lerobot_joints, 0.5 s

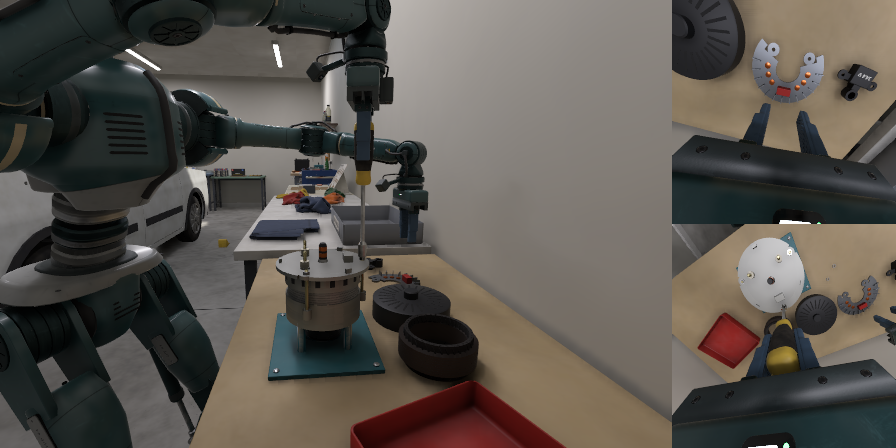R joints 107 2 -88 62 -77 100 -124, 505 34 338, 1 1 -100, -11 99 1, 29. L joints 86 43 -95 64 -89 82 -132, 574 339 134, 0 0 -100, -46 89 0, 38. Torso joints 403. Base. Camera 595 -518 327, -24 95 -19, 97 24 0
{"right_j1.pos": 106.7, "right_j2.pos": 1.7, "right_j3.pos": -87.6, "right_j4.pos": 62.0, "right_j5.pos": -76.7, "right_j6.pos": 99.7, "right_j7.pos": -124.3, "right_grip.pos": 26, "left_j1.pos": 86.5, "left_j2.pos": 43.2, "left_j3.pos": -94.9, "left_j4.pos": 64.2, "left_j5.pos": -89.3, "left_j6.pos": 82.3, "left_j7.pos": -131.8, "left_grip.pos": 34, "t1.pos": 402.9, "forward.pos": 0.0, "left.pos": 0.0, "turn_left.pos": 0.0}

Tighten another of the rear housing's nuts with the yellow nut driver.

{"right_j1.pos": 105.2, "right_j2.pos": 1.6, "right_j3.pos": -86.4, "right_j4.pos": 62.0, "right_j5.pos": -78.1, "right_j6.pos": 100.1, "right_j7.pos": -146.8, "right_grip.pos": 0, "left_j1.pos": 86.4, "left_j2.pos": 43.0, "left_j3.pos": -94.9, "left_j4.pos": 63.9, "left_j5.pos": -89.2, "left_j6.pos": 82.3, "left_j7.pos": -131.9, "left_grip.pos": 34, "t1.pos": 402.8, "forward.pos": 0.0, "left.pos": 0.0, "turn_left.pos": 0.0}
